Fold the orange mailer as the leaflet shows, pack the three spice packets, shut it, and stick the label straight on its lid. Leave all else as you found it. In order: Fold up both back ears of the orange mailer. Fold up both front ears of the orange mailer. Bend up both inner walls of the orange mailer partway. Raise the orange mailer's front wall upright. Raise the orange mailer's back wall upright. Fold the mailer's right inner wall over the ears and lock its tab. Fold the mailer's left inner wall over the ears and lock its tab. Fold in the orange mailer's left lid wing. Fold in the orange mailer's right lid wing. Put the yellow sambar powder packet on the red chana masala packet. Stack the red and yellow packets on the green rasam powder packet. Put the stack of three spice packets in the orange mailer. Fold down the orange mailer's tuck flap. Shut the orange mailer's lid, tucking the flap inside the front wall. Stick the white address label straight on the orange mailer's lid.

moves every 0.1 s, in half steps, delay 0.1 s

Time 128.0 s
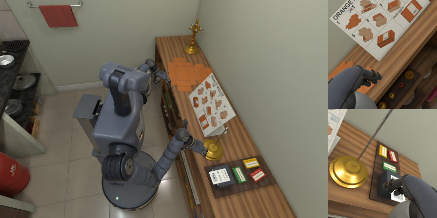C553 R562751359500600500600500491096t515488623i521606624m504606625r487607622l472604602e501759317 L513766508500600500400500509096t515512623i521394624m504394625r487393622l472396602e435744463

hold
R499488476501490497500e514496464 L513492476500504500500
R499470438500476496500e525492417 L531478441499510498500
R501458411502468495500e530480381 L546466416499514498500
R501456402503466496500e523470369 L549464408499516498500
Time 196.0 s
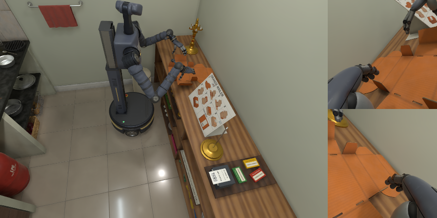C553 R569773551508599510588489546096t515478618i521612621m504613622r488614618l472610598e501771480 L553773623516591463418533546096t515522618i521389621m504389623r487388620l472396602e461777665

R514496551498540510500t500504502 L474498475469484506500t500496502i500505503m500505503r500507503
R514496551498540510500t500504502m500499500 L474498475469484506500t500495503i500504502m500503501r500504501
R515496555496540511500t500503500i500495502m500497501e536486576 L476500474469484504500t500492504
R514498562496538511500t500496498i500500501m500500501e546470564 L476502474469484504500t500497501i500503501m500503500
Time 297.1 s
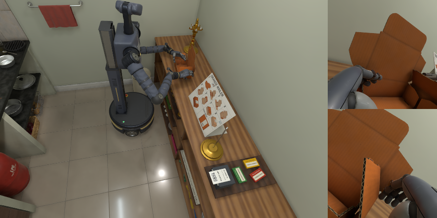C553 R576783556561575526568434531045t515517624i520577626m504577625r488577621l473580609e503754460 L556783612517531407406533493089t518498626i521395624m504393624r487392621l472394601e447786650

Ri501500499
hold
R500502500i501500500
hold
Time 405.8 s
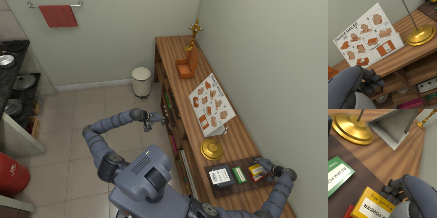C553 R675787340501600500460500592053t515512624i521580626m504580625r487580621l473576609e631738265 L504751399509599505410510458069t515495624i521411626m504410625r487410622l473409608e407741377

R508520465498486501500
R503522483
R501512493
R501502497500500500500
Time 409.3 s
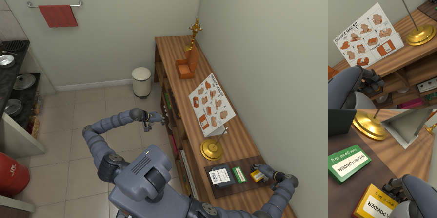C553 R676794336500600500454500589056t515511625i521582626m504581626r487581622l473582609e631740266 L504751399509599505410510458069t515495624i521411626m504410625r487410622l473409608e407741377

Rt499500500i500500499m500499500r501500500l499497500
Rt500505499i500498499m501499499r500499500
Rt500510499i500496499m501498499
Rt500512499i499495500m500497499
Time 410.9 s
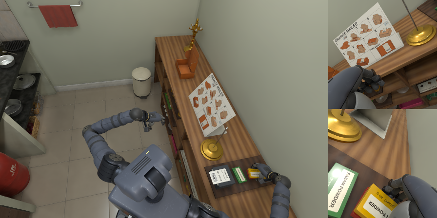C553 R668787336500600500501500600053t516511624i521580626m504579626r487580622l473576609e631730243 L504751399509599504410510458069t515495624i521411626m504410625r487410622l473409608e407740377

R478500500501536502500
R479500501501536502500
R477500502500536500500
R476500501500536500500
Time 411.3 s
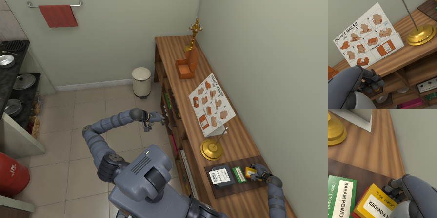C553 R663788336500600500527500596053t516511624i521579626m504579626r487580622l473576609e630724239 L504751399509599505410510458069t515495624i521411626m504410625r487410622l473409608e406740377

R478498500500538500500m500496499r501498500l499500500
R478498500498538501500
R477500502499536503500
R477500502501536502500
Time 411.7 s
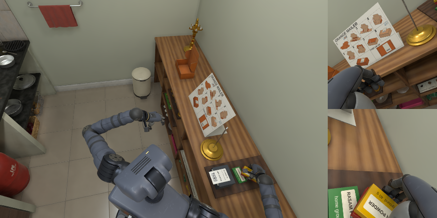C553 R657787336500600500555500584053t516511624i521579626m504580626r488580622l472576609e630724238 L504751399509599505410510458069t515495624i521411626m504410625r487410622l473409608e406740377

R479498501500536500500
R479498501500536500500
R479498501500538500500
R479500501500538500500
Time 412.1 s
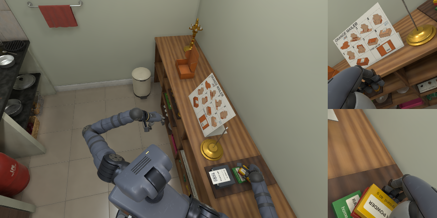C553 R653787337500600500576500566053t516511624i521579626m504580626r488580622l472576609e630728240 L504750399509599505410510458069t515495624i521411626m504410625r487410622l473409608e406740377

R479500501500536500500
R479498501500536500500
R479498501500536500500
R476500501500536500500
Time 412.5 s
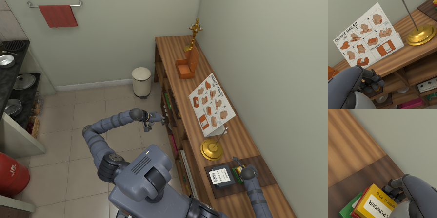C553 R649787337500600501589500545053t516511624i521579626m504580626r488580622l472576609e629736245 L504751399509599505410510458069t515495624i521411626m504410625r487410622l473409608e406740377

R480506501498530501500
R487518500498520501500
R494522501497510499500
hold
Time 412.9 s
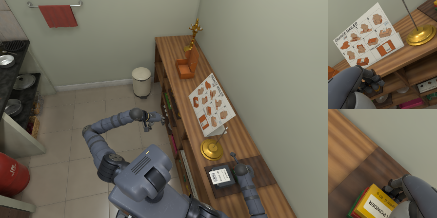C553 R645790337500600500596500527053t516511624i521579626m504580626r488580622l472576609e628742249 L504751399509599505410510458069t515495624i521411626m504410625r487410622l473409608e406740377

R500502500500500500500
hold
hold
Rt500506500i500497500m500498500r500499500
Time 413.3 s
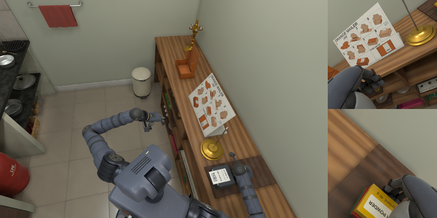C553 R645791337500600500596500527055t516510625i521580626m504580626r488580622l472576609e628742249 L504751399509599505410510458069t515495624i521411626m504410625r487410622l473409608e407740377

Rt501500500i500499500m500499500r500499500
Rt500499500i500502500m500502500r500502500l500502500
Rt500498500i500503500m500503500r500503500l500503500
Rt499497500i500504500m500504500r500505500l500505500
Rt499493500i500508500m500508500r500509500l500511500
Rt499494500l501510500
Rt500497500
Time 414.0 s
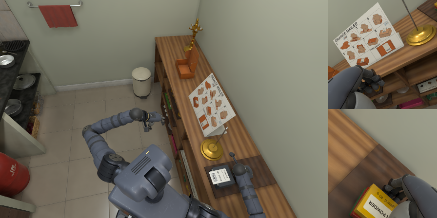C553 R645791337500600500596500527066t515505625i521586626m504586626r488587622l471586610e628742249 L504751399509599505410510458069t515495624i521411626m504410625r487410622l473409608e406740377

Rl501503499
Rt500501500l500502499
R500504500
R500510500e502498499
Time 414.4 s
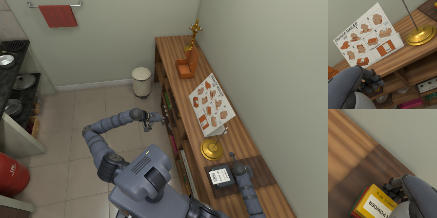C553 R645791337500600500596500527070t515504625i521589626m503589626r488590622l473588609e628742249 L504751399509599505410510458069t515495624i521411626m504410625r487410622l473409608e406740377

R500516500e502498499
R500516500
R499514498
hold
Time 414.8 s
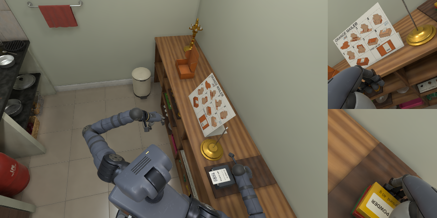C553 R645794337500600500596500527070t515504625i521589626m503589626r488590622l473588610e628742249 L504751399509599505410510458069t515495624i521411626m504410625r487410622l473409608e407741377

hold
Rt500503500i500497500m500496500r500496500l500499500
Rt500511500i500489500m500488500r500489500l500492500
Rt500511500i500489500r500489500
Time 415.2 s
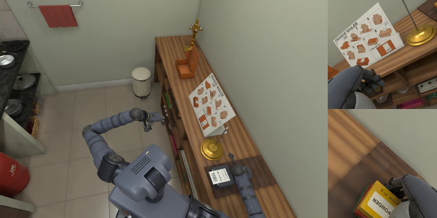C553 R645794337500600500596500527063t515507625i521586626m504586626r488586622l473584611e628742249 L504751399509599505410510458069t515495624i521411626m504410625r487410622l473409608e407741377

Rt500501500i499500500m501500500r500495500l499498499
Rt500501500i500502500m500503500
Rt500507500i499500500m500502500
R500498500t500512499i500494499m500497499r500498499l500498500
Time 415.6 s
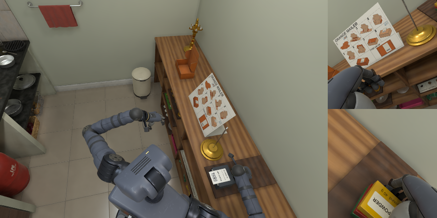C553 R645794337500600500596500527057t515511625i521583626m504583626r488581622l472582610e628742249 L504751399509599505410510458069t515495624i521411626m504410625r487410622l473409608e407741377

R501484502m500496499
R501464502t500511498i500493499m500495499r500498500l500496500
R500442500i500493500m500495500
R499426498t500511499r500498500
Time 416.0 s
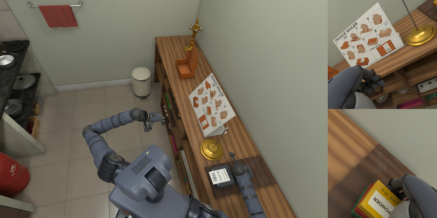C553 R645788337500600500596500527053t516513624i521581625m504581625r488581622l472579610e628740249 L504751399509599505410510458069t515495624i521411626m504410625r487410622l473409608e407741377

R500416500
R498412501
R494412501500498500500
R486414502500494500500
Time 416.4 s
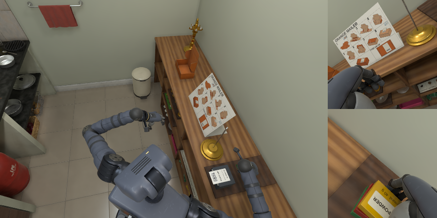C553 R644767337500600500596500528053t516513624i521581626m504581626r488581622l472578610e631736251 L504751399509599505410510458069t515495624i521411626m504410625r487410622l473409608e407741377

R466426508500486500500
R444442513500476500500
R428464517500468500500
R420482518500466500500
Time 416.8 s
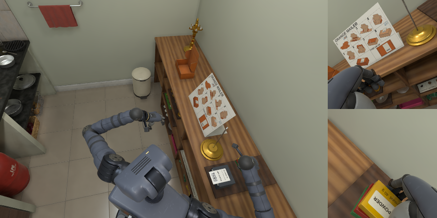C553 R634757340501600500590499543053t516513624i521581626m504581626r488581622l472578610e632735255 L504751399509599505410510458069t515495624i521411626m504410625r487410622l473409608e407741377

R417492520500464500500e501506524
R416494518498464501500e500510527
R416494518499464503500
R417496520501464502500
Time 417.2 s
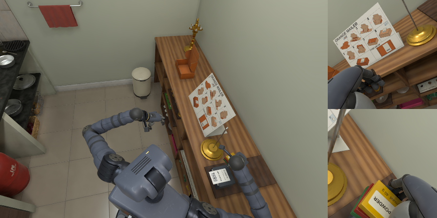C553 R615755344500600500576500565053t516513624i521581626m504581626r488581622l472578610e631737261 L504750399509599505410510458069t515495624i521411626m504410625r487410622l473409608e407740377

R417496522500464500500
R416494525500464500500
R420494532500466500500
R424496541501468502500t499512498m500497499e486516569
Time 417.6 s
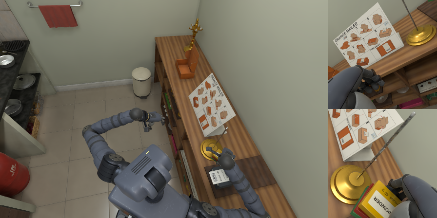C553 R598754350501600500556500583053t516513624i521581626m504581626r488581622l472578610e629742273 L504751399509599505410510458069t515495624i521411626m504410625r487410622l473409608e407740377

R429496552501470502500e492496571
R437496557500472500500e488492572
R442496564500476500500t499512499l501501500e480500574
R444498567501478502500
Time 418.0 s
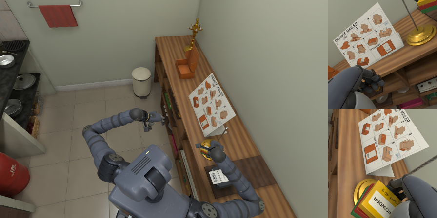C553 R583754362501600500538500593053t515513624i521581626m504581625r488581622l472579610e626742289 L504750399509599505410510458069t515495624i521411626m504410625r487410622l473409608e407740377

R446496568501478502500
R446496568500478500500l500501500
R448496567500478500500
R449496565503478501500
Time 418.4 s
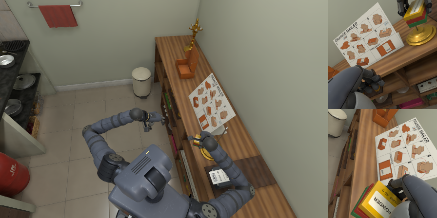C553 R572753377500600499522501598053t515513624i521581626m504581625r488581622l473580610e619743304 L504751399509599505410510458069t515495624i521411626m504410625r487410622l473409608e407740377

R457496554503482501500
R469496542502486499500
R484498521
hold
